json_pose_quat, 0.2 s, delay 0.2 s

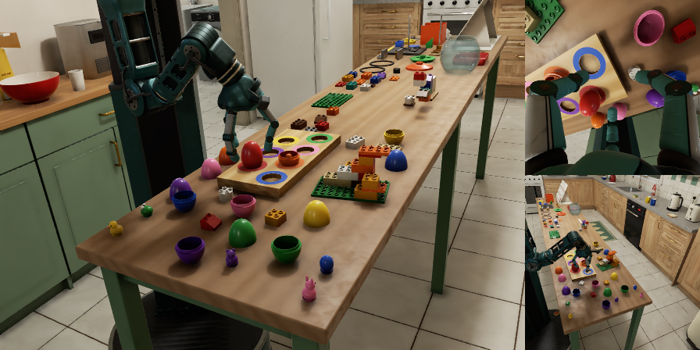R 261 253 112, 0 0 -100, 2 -100 0, 79, tips 0 -48 153, 41 24 152, -41 24 153. Base. Camera 1240 278 487, -91 1 -41, 4 100 -8
{"arm": {"position": [0.261, 0.253, 0.112], "rotation": [0.001, -1.000, -0.008, 0.002], "gripper": 0.079, "thumb": [0.000, -0.048, 0.153], "index": [0.041, 0.024, 0.152], "middle": [-0.041, 0.024, 0.153]}, "base": [0.000, 0.000, 0.000]}

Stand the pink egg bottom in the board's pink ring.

{"arm": {"position": [0.341, 0.242, 0.088], "rotation": [0.001, -0.999, 0.038, 0.000], "index": [0.040, 0.024, 0.152], "middle": [-0.042, 0.024, 0.153]}}
